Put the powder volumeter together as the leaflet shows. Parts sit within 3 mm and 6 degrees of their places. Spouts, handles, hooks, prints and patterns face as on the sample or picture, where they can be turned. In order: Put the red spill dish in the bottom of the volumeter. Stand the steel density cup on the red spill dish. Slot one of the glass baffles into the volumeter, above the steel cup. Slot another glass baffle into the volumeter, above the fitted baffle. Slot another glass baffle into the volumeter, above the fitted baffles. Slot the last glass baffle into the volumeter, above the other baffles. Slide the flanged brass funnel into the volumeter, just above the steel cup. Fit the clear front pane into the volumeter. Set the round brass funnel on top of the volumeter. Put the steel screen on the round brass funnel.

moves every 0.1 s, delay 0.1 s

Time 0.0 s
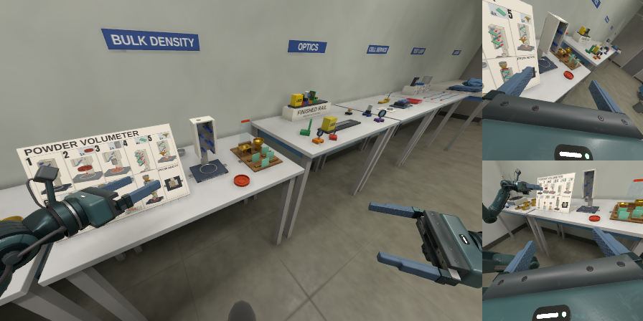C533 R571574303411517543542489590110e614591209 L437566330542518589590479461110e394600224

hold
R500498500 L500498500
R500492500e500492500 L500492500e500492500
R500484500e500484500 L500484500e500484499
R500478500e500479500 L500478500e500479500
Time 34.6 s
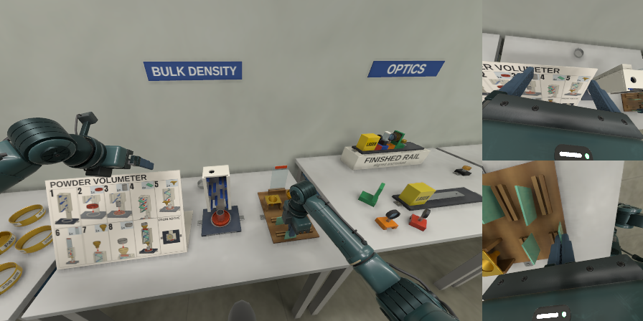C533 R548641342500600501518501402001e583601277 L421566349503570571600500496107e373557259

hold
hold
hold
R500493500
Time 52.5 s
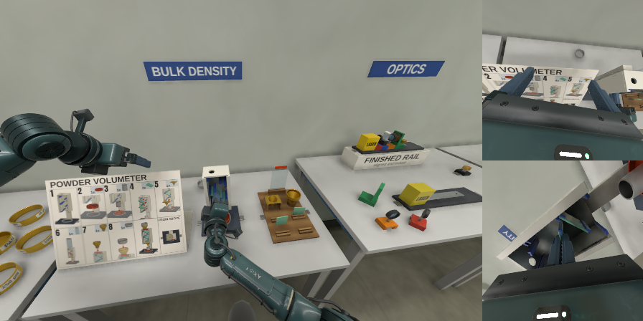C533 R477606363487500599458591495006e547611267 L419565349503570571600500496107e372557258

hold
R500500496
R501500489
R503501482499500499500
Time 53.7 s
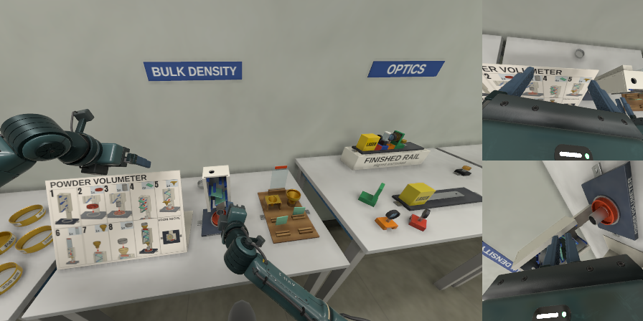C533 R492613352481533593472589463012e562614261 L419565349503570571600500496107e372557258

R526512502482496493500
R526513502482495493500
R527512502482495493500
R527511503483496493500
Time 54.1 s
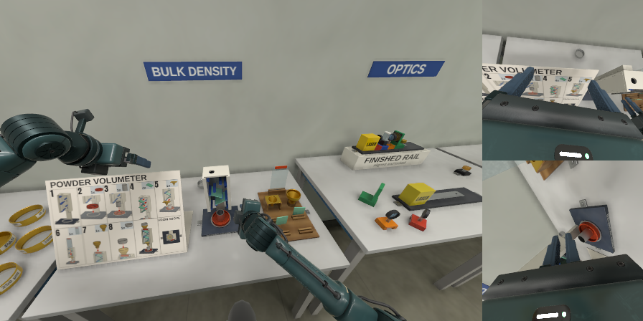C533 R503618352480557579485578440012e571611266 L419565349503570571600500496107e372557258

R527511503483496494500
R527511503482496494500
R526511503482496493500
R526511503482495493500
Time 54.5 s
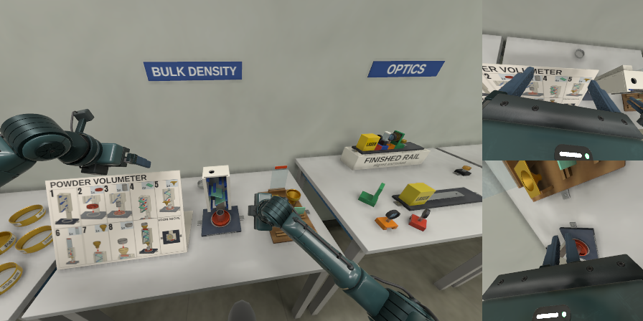C533 R515622354482577561496561421012e578606273 L419565349503570571600500496107e372557258

R527510503482495493500
R527509503483496493500
R527509503483496493500
R527509503483496493500
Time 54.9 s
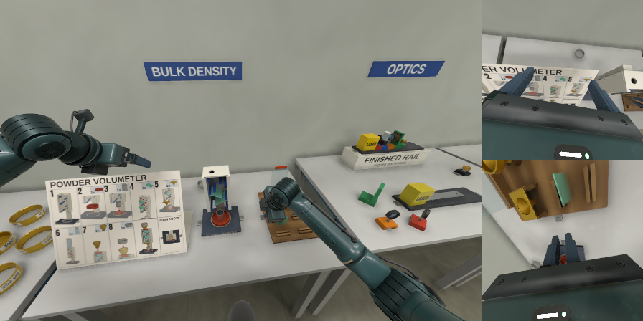C533 R526627355487592537508539408012e581599280 L419565349503570571600500496107e372557258

R527509503483496493500
R526509502483496493500
R525508501484496493500
R521506501487496495508
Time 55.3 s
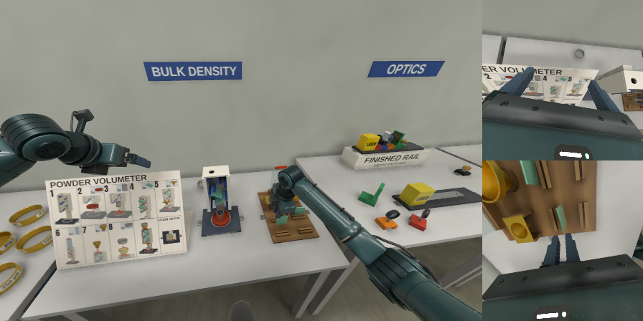C533 R537631356495599512517513402012e581593287 L419565349503570571600500496107e372557258

R515503500491497497500
R508502500495499498500
hold
hold
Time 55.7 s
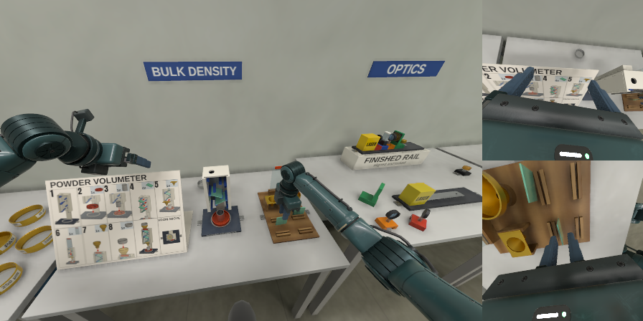C533 R543632356500600500520500402020e580589291 L419565349503570571600500496107e372557258

hold
hold
R500500500
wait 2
R499504502500500500494
R499509503
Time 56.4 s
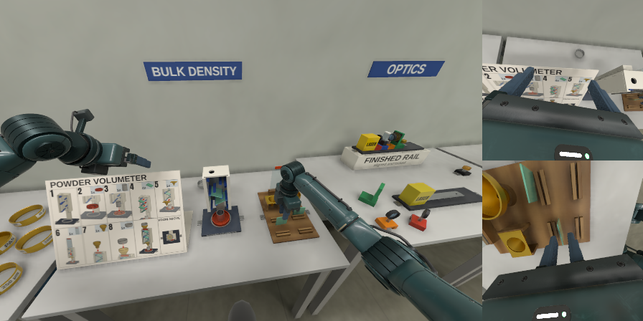C533 R543632356500600501520501402020e579589291 L419565349503570571600500496107e372557258

R499514503
R499517502
R500516501
R500512500
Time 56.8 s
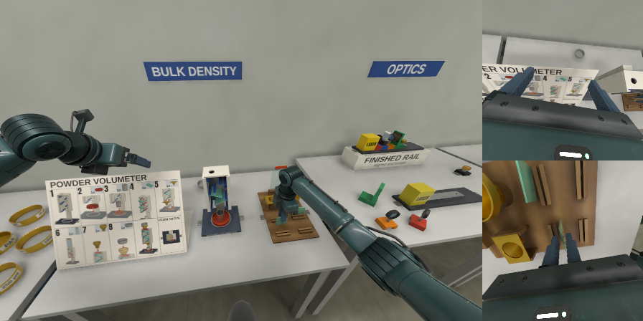C533 R542638358500600500520500402014e578590291 L419565349503570571600500496107e372557258

R500506500
hold
R500500500
R500500500500500500486
hold
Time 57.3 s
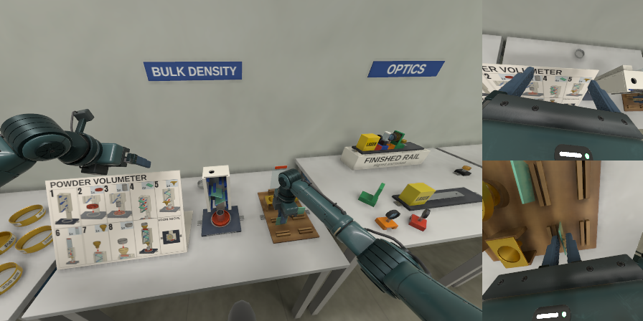C533 R542641358500600501520501402014e577590291 L419565349503570571600500496107e372557258

hold
hold
hold
hold
R500496500
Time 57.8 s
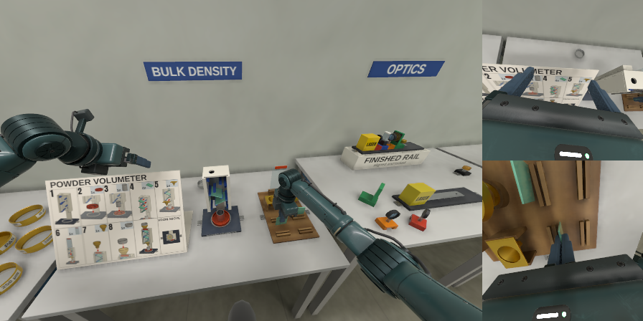C533 R542641358500600500520501402001e577590291 L419565349503570571600500496107e372557258

R500490500
R498483500503500500500
R494480499506499500500
R488481497511498499500
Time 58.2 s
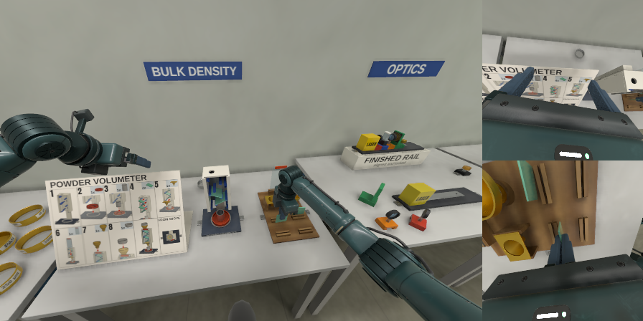C533 R542636357500600504520504402001e578590291 L419565349503570571600500496107e372557258

R481483495515497499500
R476486493517497499500
R474487493518497499500
R474488493518496499500
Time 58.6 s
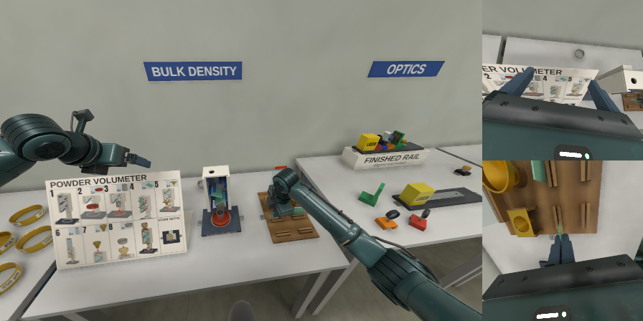C533 R532628355501596529525528407001e581594286 L419565349503570571600500496107e372557258

R474488493518496500500
R475487492518496500500
R475487492519496499500
R475487493519496499500
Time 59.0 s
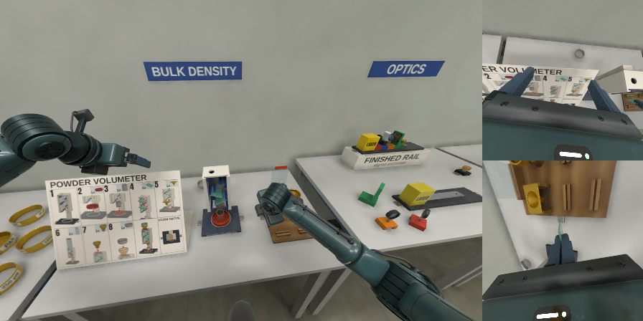C533 R522623352499586551530549418001e582597283 L419565349503570571600500496107e372557258

R475486493518496499500
R476486493518497499500
R476486493518497499500
R476485494519496499500
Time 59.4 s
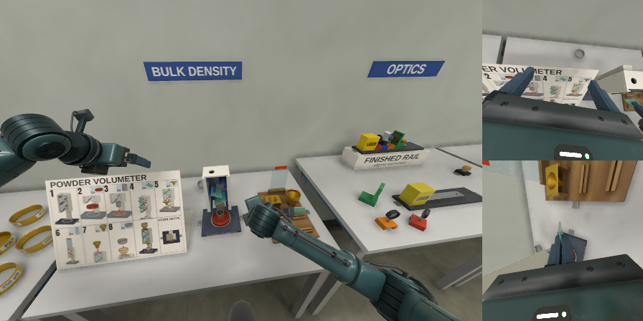C533 R511616348497566575535571439001e579601280 L419565349503570571600500496107e372557258

R476484494519496499500
R476484494518496500500
R476484494518496499500
R476483495519497499500
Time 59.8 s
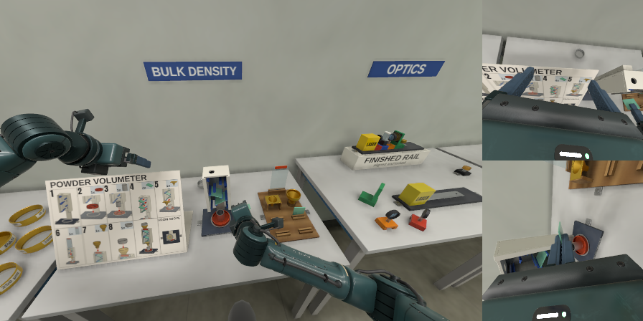C533 R500609346493543590538584462001e575603279 L419565349503570571600500496107e372557258

R476483497519497499500
R476483498518496499500
R476483499518496499500
R478485501518496499500
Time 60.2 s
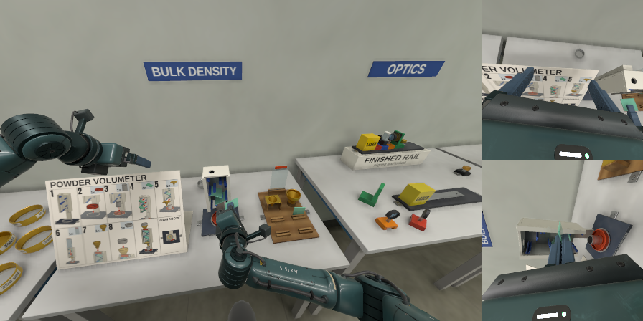C533 R491603344490521597540590485001e571603279 L419565349503570571600500496107e372557258

R480487502515497499500
R486491503511498500500
R492495504506499500500
R497498505503499500500
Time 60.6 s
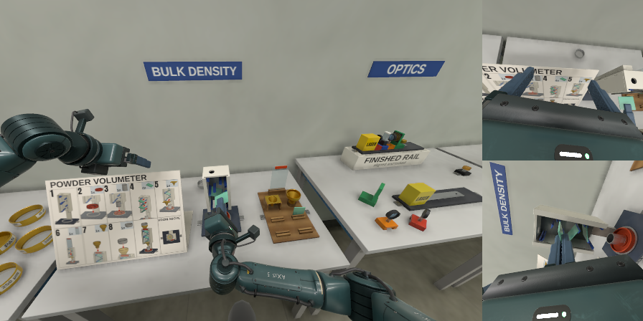C533 R484598345486501599541591505001e566603280 L420565349503570571600500496107e372557258

R499499504
R500500503500500500500
hold
hold
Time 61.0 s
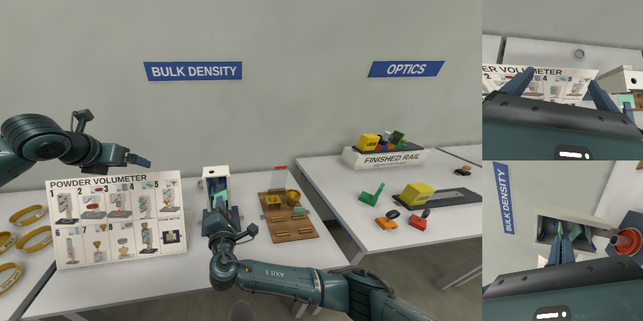C533 R483597347486500599541591506001e565603281 L419565349503570571600500496107e372557258

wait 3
R500501501
R499501503
R499500504500501501500
R499499505
R499500506
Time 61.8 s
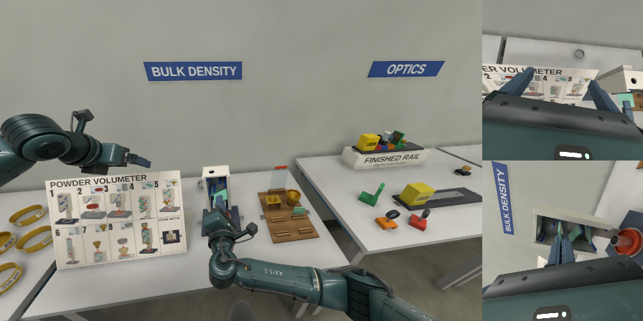C533 R483598348486500599541591506001e565602281 L419565349503570571600500496107e372557258

R499500506
R500500505
R500500505
R500500504
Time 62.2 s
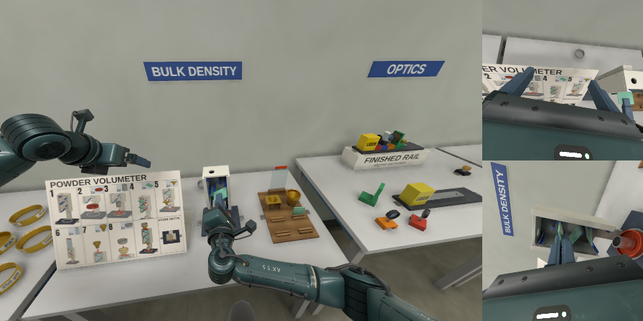C533 R483598350487500599540591506001e564602282 L419565349503570571600500496107e372557258

hold
hold
R500500500500500501500
hold
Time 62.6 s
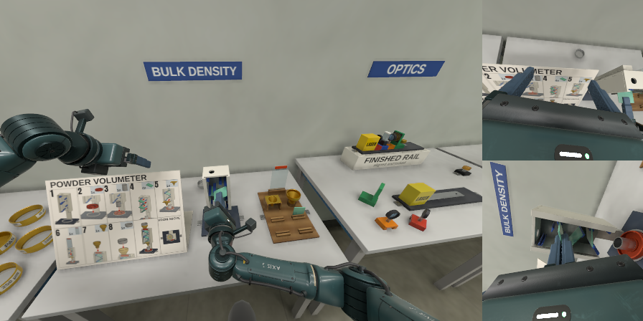C533 R483598351487500599540591506001e564602282 L419565349503570571600500496107e372557258

hold
R499500506
R498500514e497494508
R497500522
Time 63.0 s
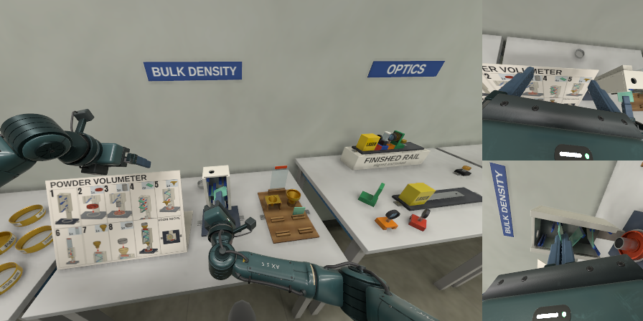C533 R482597353487499599540592506001e563602283 L419565349503570571600500496107e372557258

R496500525
R498500520
R499500513
R499500506
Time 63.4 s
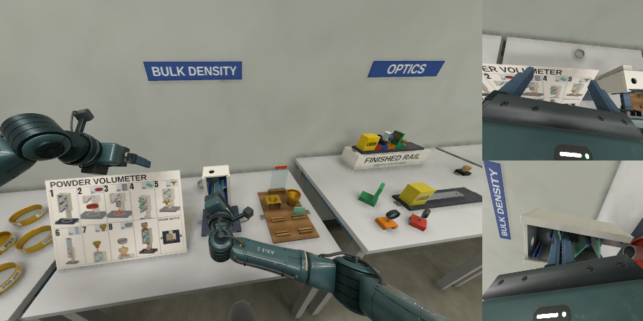C533 R481597362487499599540592506001e561598286 L419565349503570571600500496107e372557258

hold
hold
hold
R500500500500500500511
hold
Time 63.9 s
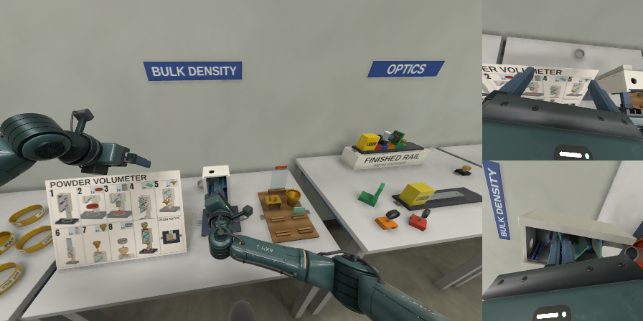C533 R481597363487500599540592506001e560598287 L419565349503570571600500496107e372557258

hold
hold
R501500496
R502500489
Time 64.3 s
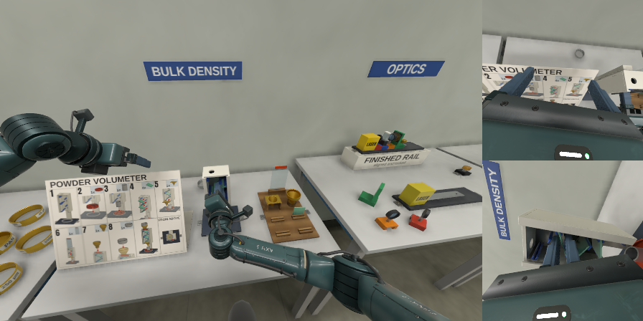C533 R481597362487500599539592506012e561598287 L419565349503570571600500496107e372557258

R504501482499500500500
R506502476497501500500
R514506477493502501500
R524510484488504502500e518505492
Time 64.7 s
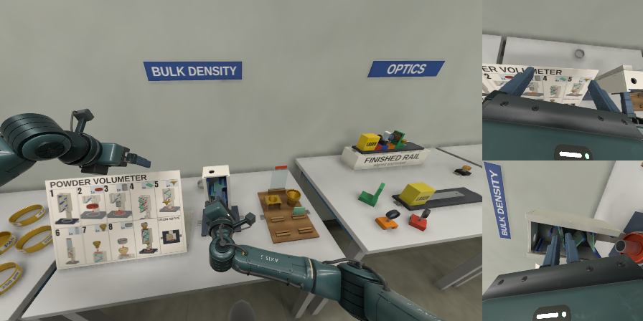C533 R483598354487503599539592502012e563600284 L419565349503570571600500496107e372557258

R532513491484505502500
R535515495482505502500
R537516498481505502500
R537516500481505502500
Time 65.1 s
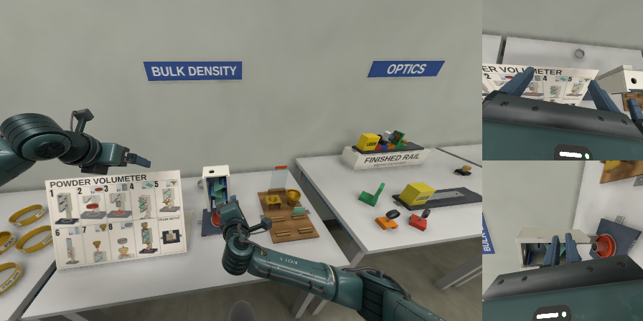C533 R497604351493526596536591478012e571602280 L419565349503570571600500496107e372557258

R536516502482505502500
R536516503482505503500
R536516505481505503500
R536516506481505502500
